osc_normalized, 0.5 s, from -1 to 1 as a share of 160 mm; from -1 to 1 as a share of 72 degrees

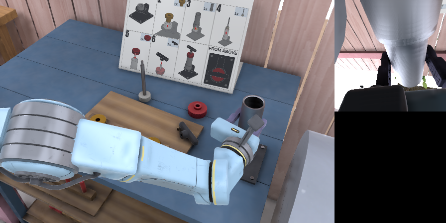R 804 -246 969, 93 37 4, -37 93 0, 48. Camera 385 -581 1483, 34 63 -69, 87 -48 -1

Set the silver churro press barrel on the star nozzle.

[0.001, 0.001, -0.099, 0.000, 0.000, 0.000, -0.08]
